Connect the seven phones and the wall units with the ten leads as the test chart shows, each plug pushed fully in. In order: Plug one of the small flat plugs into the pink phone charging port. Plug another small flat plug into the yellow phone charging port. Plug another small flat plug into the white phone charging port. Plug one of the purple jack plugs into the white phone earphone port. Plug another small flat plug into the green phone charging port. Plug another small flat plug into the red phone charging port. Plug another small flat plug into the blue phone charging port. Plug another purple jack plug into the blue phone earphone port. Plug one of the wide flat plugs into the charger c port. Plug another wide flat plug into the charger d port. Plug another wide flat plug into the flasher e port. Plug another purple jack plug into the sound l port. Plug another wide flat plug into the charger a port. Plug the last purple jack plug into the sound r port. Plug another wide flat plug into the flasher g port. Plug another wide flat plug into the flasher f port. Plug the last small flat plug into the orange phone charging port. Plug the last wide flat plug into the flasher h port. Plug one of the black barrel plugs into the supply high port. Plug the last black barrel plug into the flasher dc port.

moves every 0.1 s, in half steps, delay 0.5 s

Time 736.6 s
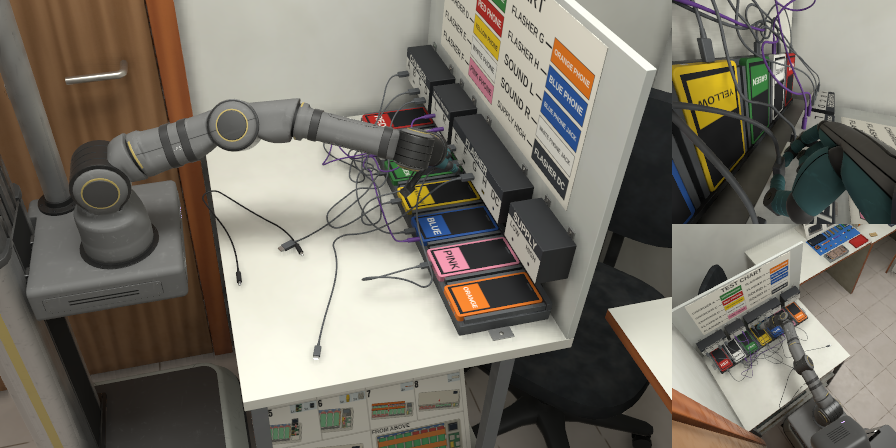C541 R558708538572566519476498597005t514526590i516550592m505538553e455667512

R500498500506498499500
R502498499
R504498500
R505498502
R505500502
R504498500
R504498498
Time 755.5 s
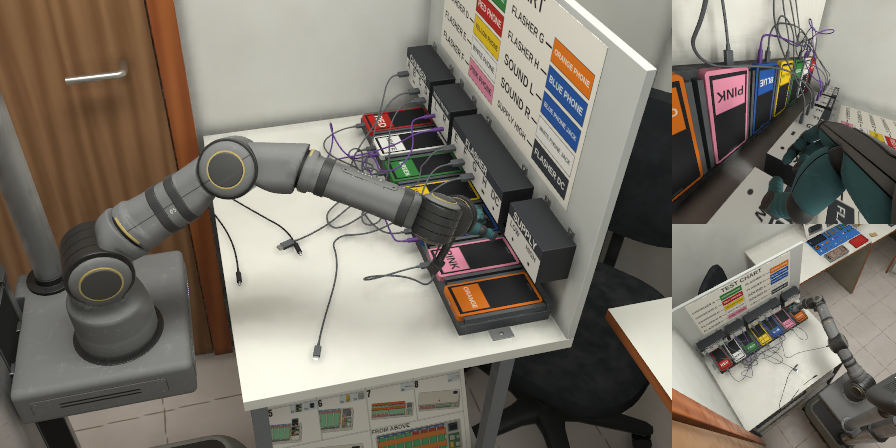C541 R565700480580558515475509596011t515523591i514556592m505537562e460653462

R493418514534506503500
R493432525559510505500
R497454528575512507500
R500468526581514506500
R503478516581514506500
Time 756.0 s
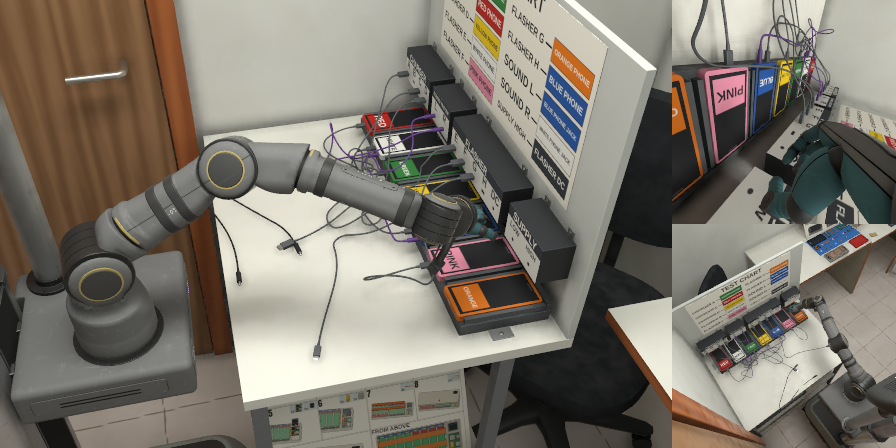C541 R565699480580558515475509596011t515523591i514556592m505537562e460653462

R505486507580514505500
R505492496580514505500
R507494486582516504500
R507496475581516502500
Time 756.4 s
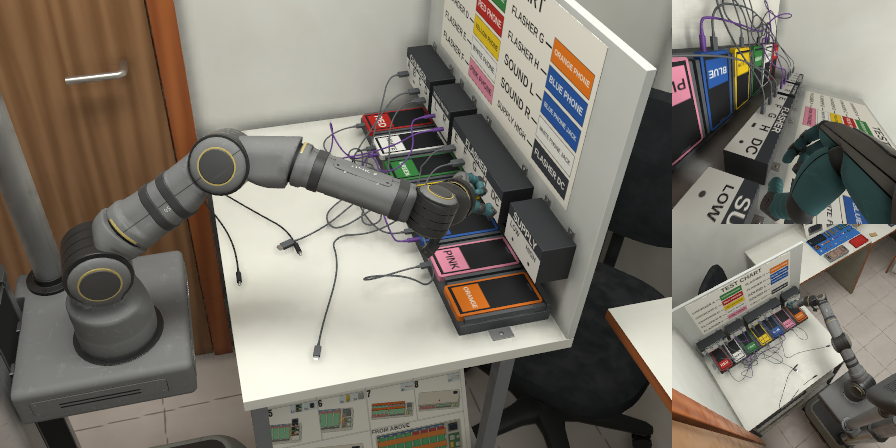C541 R564687484580554527480480596012t515522591i514557592m505537562e458649459

R507500466581516502500
R507500456581518500500
R506502447581518500500
R502502438581520500500
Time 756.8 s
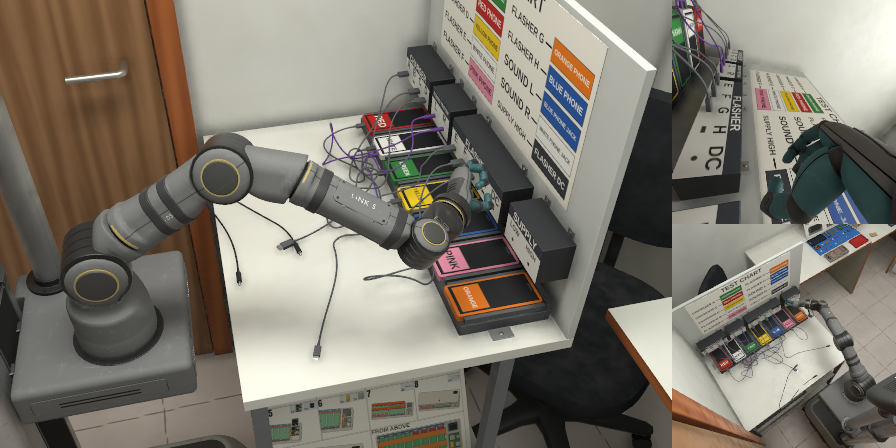C541 R564683487582536545490432573012t515522591i514557592m505537562e460651455

R500504430580520498500
R497504423580522498500
R496506419580524498500
R492506414579526497500
